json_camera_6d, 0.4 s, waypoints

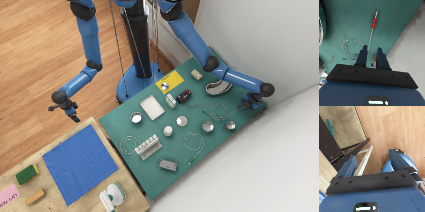R -549 54 1146, -4 45 89, -47 -80 38, 94. L 511 12 1099, -16 42 89, 64 73 -23, 28. Base. Camera 1131, 1 -31 -95
{"right": {"position": [-0.549, 0.054, 1.146], "rotation": [-0.881, 0.405, -0.246, -0.472, -0.798, 0.376], "gripper": 0.094}, "left": {"position": [0.511, 0.012, 1.099], "rotation": [0.748, -0.538, 0.389, 0.644, 0.730, -0.230], "gripper": 0.028}, "base": [0.000, 0.000, 0.000]}

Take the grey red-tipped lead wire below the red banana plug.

{"right": {"position": [-0.549, 0.054, 1.147], "rotation": [-0.881, 0.405, -0.246, -0.472, -0.798, 0.376], "gripper": 0.094}, "left": {"position": [0.515, 0.022, 1.174], "rotation": [0.787, -0.493, 0.371, 0.594, 0.767, -0.242], "gripper": 0.019}, "base": [0.000, 0.000, 0.000]}
